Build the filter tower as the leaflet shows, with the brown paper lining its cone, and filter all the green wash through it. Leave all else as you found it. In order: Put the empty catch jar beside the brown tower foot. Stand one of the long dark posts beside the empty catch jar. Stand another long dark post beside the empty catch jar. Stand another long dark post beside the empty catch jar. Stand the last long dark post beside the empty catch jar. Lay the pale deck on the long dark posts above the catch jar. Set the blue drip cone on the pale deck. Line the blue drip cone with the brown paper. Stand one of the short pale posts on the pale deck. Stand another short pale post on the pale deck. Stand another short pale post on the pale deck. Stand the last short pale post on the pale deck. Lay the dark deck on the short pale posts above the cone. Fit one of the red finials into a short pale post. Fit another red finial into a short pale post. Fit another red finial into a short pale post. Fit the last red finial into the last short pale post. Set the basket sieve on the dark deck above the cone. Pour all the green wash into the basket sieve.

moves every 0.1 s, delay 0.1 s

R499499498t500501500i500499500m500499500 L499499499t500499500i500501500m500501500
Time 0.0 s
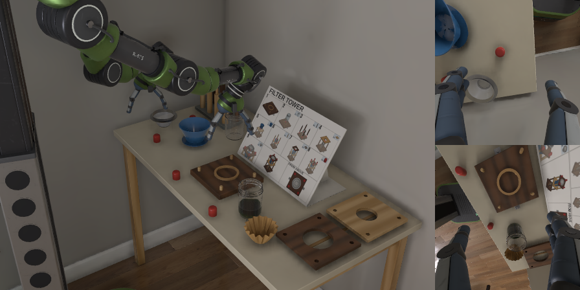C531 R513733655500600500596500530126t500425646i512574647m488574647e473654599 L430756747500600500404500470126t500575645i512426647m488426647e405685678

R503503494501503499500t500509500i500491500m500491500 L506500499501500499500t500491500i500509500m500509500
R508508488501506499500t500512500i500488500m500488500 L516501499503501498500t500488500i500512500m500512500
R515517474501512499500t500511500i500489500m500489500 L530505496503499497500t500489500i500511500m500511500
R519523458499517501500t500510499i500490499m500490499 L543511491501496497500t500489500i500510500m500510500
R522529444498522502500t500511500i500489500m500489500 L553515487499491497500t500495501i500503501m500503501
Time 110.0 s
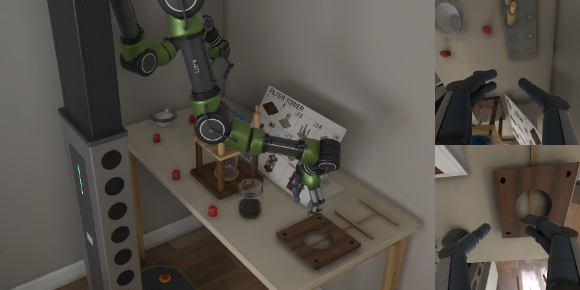C531 R572765596500600500556500417058t500462645i512537646m488537646e499684586 L503732771500600499594500534036t500527645i512474647m488474647e434683696

L476530566501484500500
L478531560501486500500
L481531551501489500500
L486528537501493500500
L490523525501496500500
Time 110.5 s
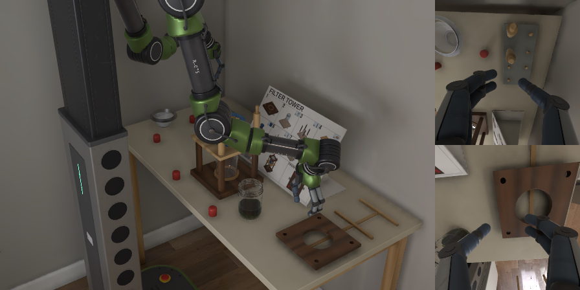C531 R572765596500600500556500417058t500462645i512537646m488537646e499684586 L495744795500600499586500551036t500527645i512474647m488474647e438679710

L494515514501498500500
hold
hold
hold
hold
hold
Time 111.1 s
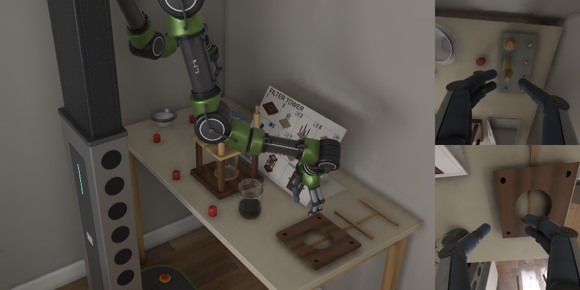C531 R572765596500600500556500417058t500462645i512537646m488537646e499684586 L493749800500600500584500554036t500527645i512474647m488474647e439676715

hold
L500499498
L501499498
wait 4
L500509500
L500519500
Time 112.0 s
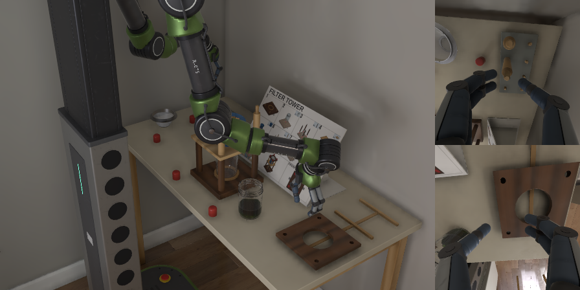C531 R572765596500600500556500417058t500462645i512537646m488537646e499684586 L494749800500600500584500554036t500527645i512474647m488474647e439676715

L501531500
L501537500t500496500i500504500m500504500
L500536500i500505500m500505500
L499530499t500496500i500505500m500505500
L499519499t500496500i500505500m500505500
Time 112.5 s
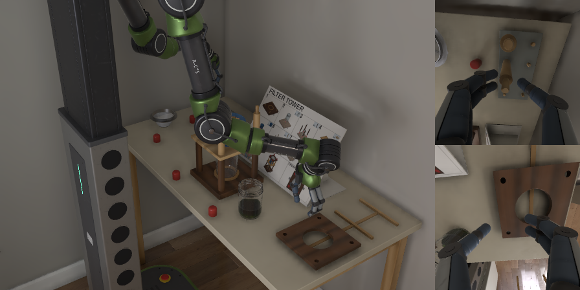C531 R572765596500600500556500417058t500462645i512537646m488537646e499684586 L494760800500600500584500554031t500524645i512477647m488476647e441674719

Lt500496500i500505500m500505500
Lt500496500i500505500m500505500
Lt500496500i500505500m500505500
L499499499500501500500t500496500i500505500m500505500
Lt500501500i500505500m500505500
